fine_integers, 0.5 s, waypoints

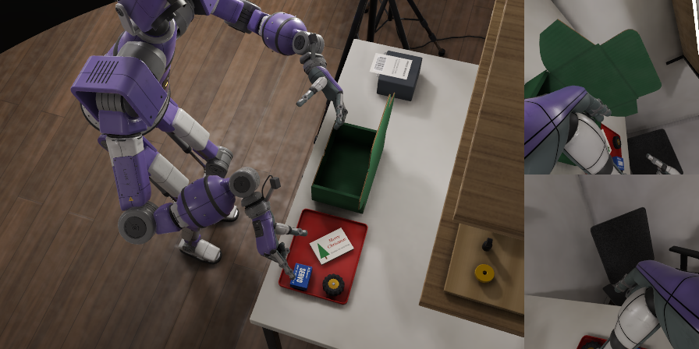R 543 -352 172, 74 4 -67, 6 -100 0, 72, tips 15 -12 123, 15 106 124, 6 43 75, -10 40 66. L 482 38 221, -4 -100 -1, -94 3 33, 96, tips 15 12 123, 21 -106 124, 4 -106 125, -13 -107 122. Base. Camera 786 -908 1654, -24 44 -87, 94 34 -9
54327,-35154,17223,-28458,-838,-12675,7176,1510,-1228,12299,1547,10551,12379,583,4345,7472,-1011,4025,6606,48188,3758,22067,13340,-9861,9231,9600,1504,1196,12309,2110,-10564,12424,396,-10617,12530,-1255,-10692,12153,0,0,0

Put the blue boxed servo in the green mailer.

54377,-35102,14446,-28477,-865,-12666,5709,1516,-293,12410,1550,9459,12535,581,4344,7462,-1019,3986,6628,50623,9077,22497,15048,-10920,9842,9600,1501,1195,12310,2112,-10563,12425,396,-10616,12531,-1257,-10692,12153,-1,5,1
